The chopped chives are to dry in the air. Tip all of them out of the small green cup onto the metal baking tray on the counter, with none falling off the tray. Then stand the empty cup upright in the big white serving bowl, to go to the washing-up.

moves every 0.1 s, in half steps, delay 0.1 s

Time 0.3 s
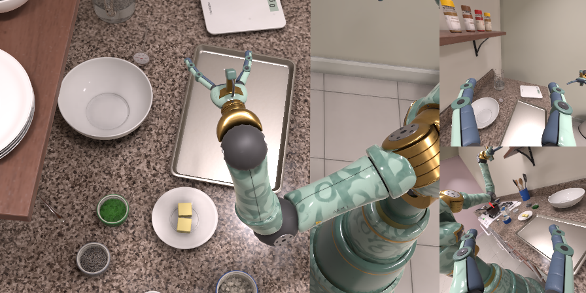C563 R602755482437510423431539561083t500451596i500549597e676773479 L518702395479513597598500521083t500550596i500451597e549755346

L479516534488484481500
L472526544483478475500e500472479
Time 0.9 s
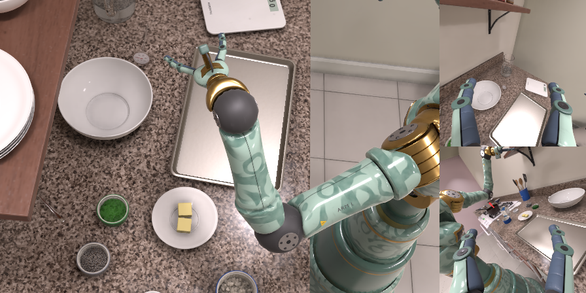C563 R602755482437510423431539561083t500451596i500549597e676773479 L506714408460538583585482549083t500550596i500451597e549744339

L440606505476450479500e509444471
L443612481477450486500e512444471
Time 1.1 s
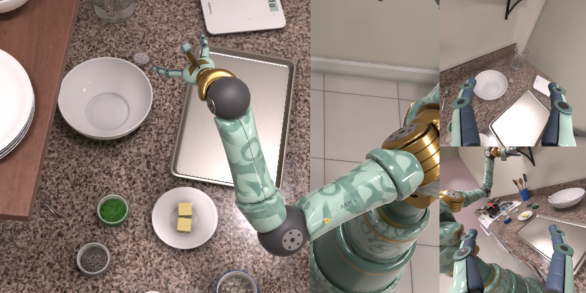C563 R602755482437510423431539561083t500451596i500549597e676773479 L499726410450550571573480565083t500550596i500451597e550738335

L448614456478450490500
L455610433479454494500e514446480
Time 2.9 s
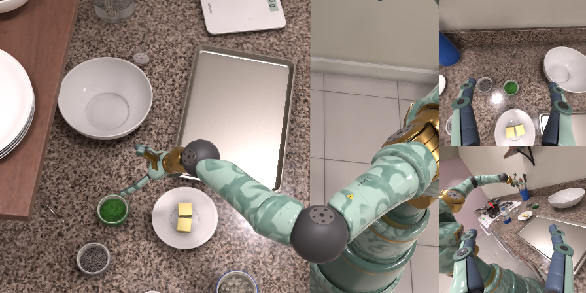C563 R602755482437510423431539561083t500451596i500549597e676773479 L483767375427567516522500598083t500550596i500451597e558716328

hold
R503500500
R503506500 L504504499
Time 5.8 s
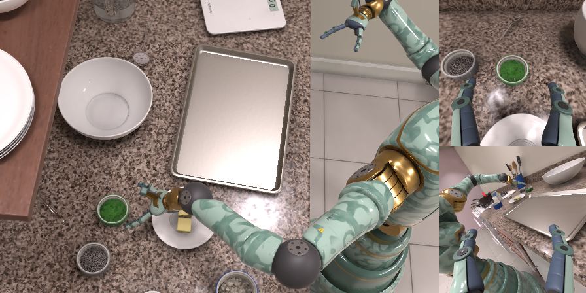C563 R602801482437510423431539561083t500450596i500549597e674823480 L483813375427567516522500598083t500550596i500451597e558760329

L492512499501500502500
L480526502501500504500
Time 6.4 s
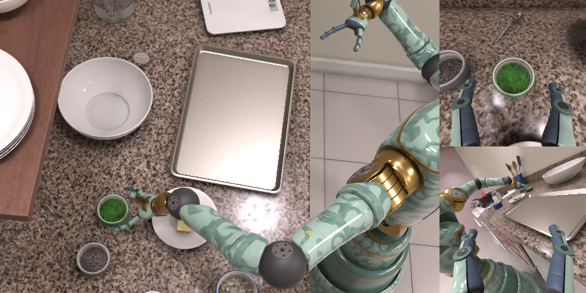C563 R602801482437510423431539561083t500450596i500549597e674823480 L474822376426564517523500597083t500550596i500451597e553772332

L478532506t500492503i500512504
L484528503t500498500i500503500
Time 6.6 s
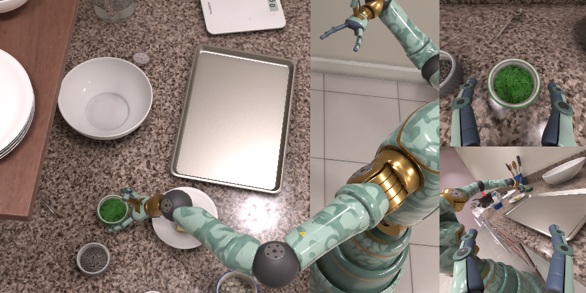C563 R602801482437510423431539561083t500450596i500549597e674823480 L471826377425564517522500597081t500546597i500455598e551777333

L490520501t500492502i500512503
L496512501t500484502i500525501
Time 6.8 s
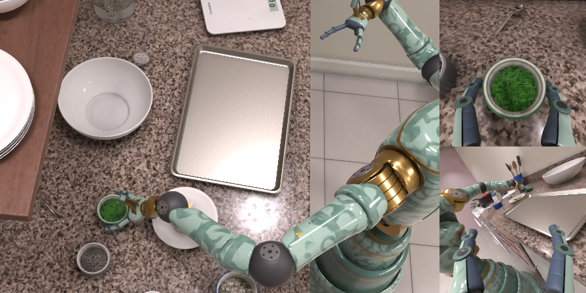C563 R602801482437510423431539561083t500450596i500549597e675823480 L470829377425564517522500598075t500544598i500458599e550779334

Lt500498500i500504500
L503500500t500507498i500490497
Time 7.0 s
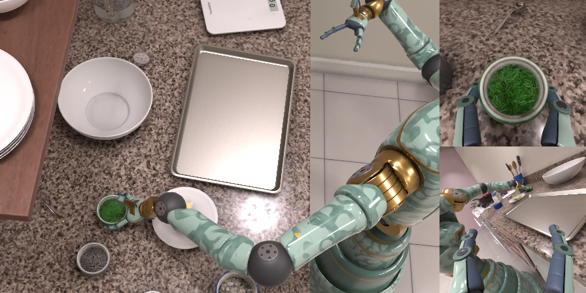C563 R602801482437510423431539561083t500450596i500549597e675823480 L469830377425564517522500597065t500540599i500464600e550780335

Lt500508497i500488496
hold
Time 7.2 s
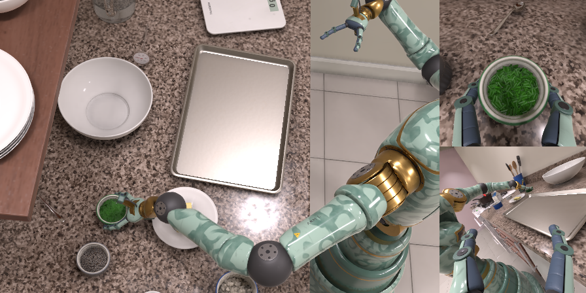C563 R602801482437510423431539561083t500450596i500549597e675823480 L469830377425564517522500597077t500545597i500457598e550781335

Lt500497499i500501499
Lt500491500i500505500
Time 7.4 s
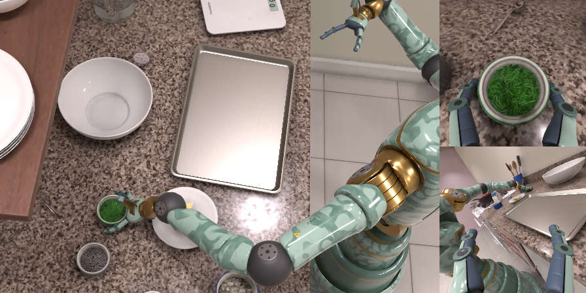C563 R602801482437510423431539561083t500450596i500549597e675823480 L469830377425564517522500598082t500546596i500454596e550781335

Li500506500
Li500506500
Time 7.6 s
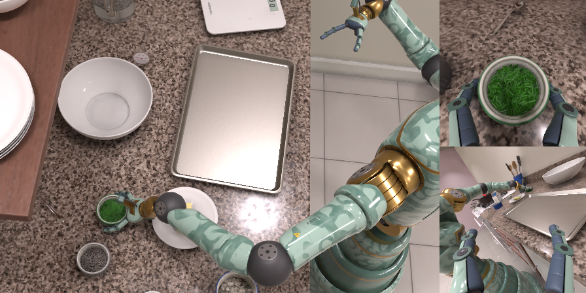C563 R602801482437510423431539561083t500450596i500549597e675823480 L469830377425564517522500598073t500541596i500457597e550781335

Li500505500
Li500506500
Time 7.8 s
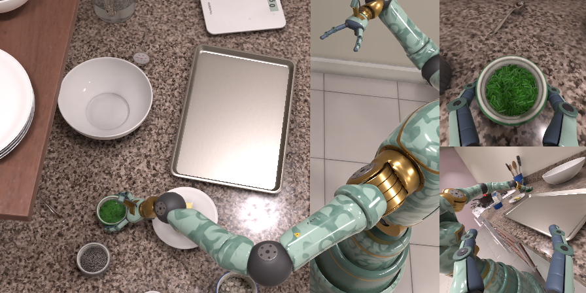C563 R602801482437510423431539561083t500450596i500549597e675823480 L469830377425564517522500598067t500538596i500461596e550781335

Lt500501501i500502501
Lt500487501i500522499
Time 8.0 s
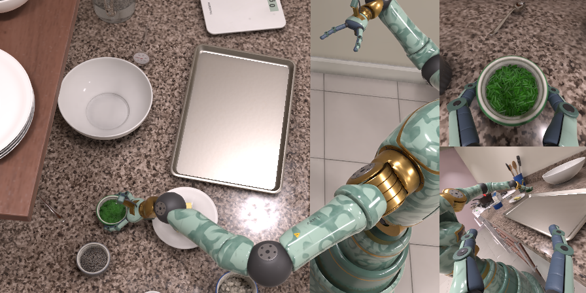C563 R602801482437510423431539561083t500450596i500549597e675823480 L469830377425564517522500598067t500539596i500462596e550780335

Lt500471498i500541491
Lt500461491i500552479
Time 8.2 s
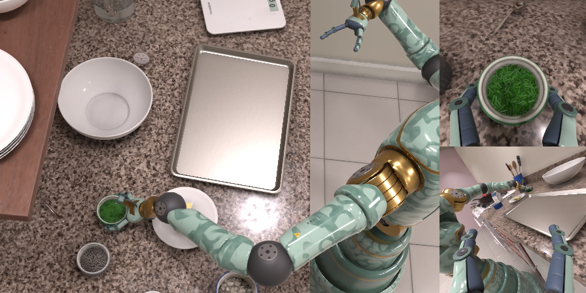C563 R602801482437510423431539561083t500450596i500549597e675823480 L469830377425564517522500598063t500538597i500464597e550780335

L503496500
L504484499t500462489i500551476
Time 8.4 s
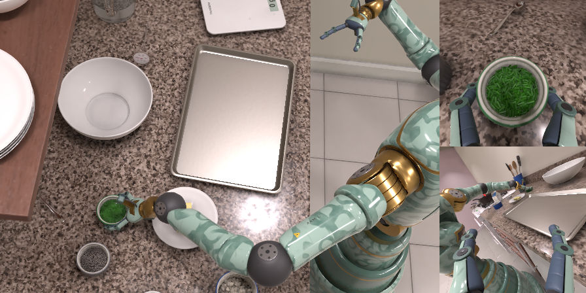C563 R602801482437510423431539561083t500450596i500549597e675823480 L469830377425564517522500597061t500536597i500464597e550781335

L506468498
L509452498t500464490i500552476
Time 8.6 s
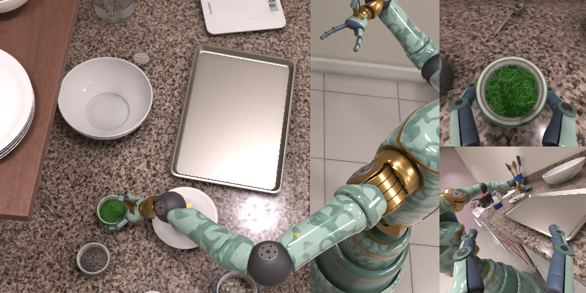C563 R602801482437510423431539561083t500450596i500549597e675823480 L470827377425564517522500598061t500535597i500464597e550779334

L514444498
L519446497
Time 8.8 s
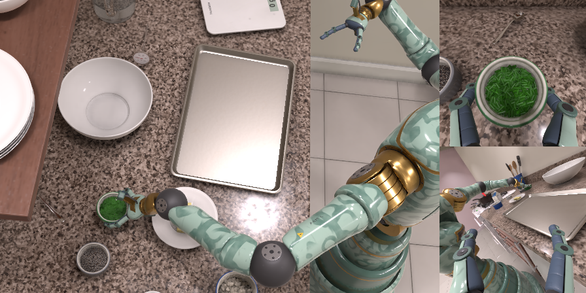C563 R602801482437510423431539561083t500450596i500549597e675823480 L471821377425564517522500598061t500536596i500464597e551775333

L520454496
L520466496
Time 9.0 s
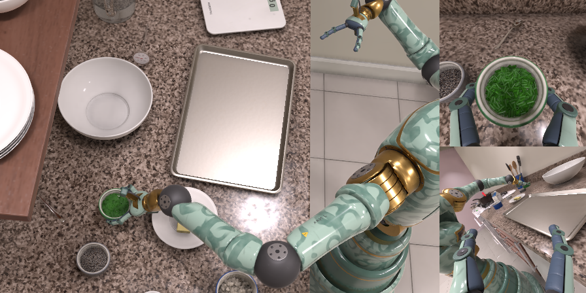C563 R602801482437510423431539561083t500450596i500549597e675823480 L472816377425564517522500598061t500536596i500464597e553771332

L517478495
L511488498
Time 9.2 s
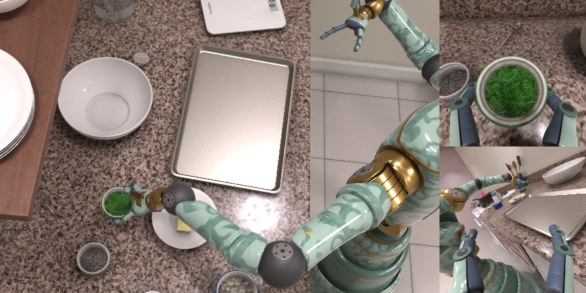C563 R602801482437510423431539561083t500450596i500549597e675823480 L474814376425564517522500598061t500536596i500464597e554768331

L504494499
hold
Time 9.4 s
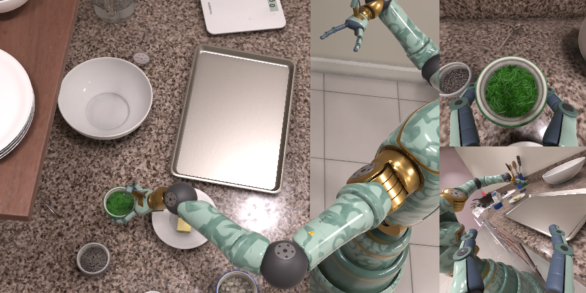C563 R602801482437510423431539561083t500450596i500549597e674823480 L474814376425564517522500598061t500536596i500464597e554768331

hold
hold
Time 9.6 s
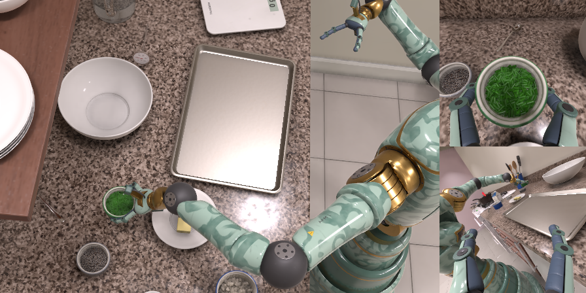C563 R602801482437510423431539561083t500450596i500549597e674823480 L474814376425564517522500598061t500536596i500464597e554768331

hold
L523490517500502500500
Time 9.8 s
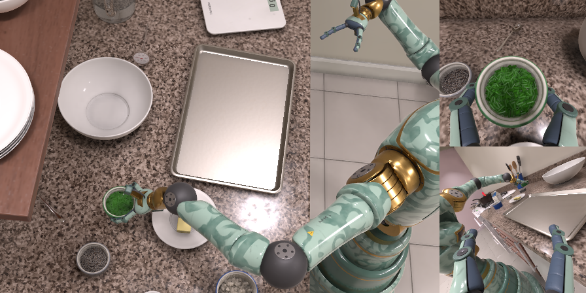C563 R602801482437510423431539561083t500450596i500549597e674823480 L474814376425564517522500598061t500536596i500464597e554768331

L544484535500504500500
L565480552500506500500
